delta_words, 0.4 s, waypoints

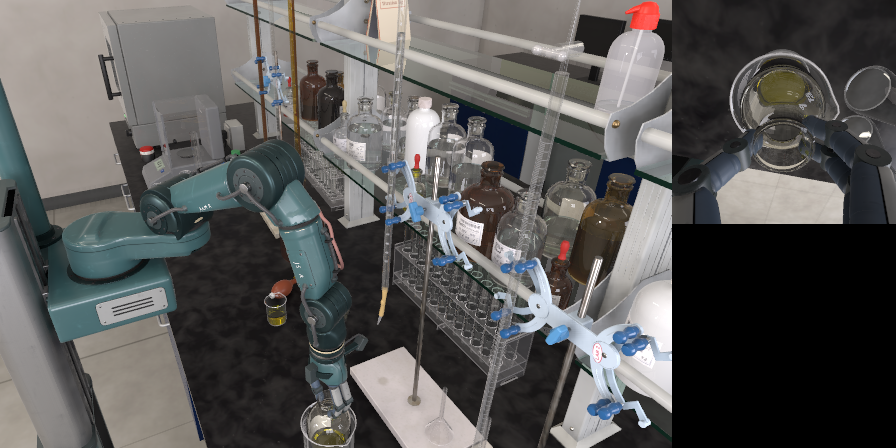R -22 747 633, 0 100 0, 68 0 -74, 28, tips 0 -23 122, 10 20 123, -10 18 123. Camera 917, -1 50 86, 100 1 0

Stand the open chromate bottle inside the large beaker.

R right 1 up 1 tipaway 0 open 10t500493500i500508500m500509500
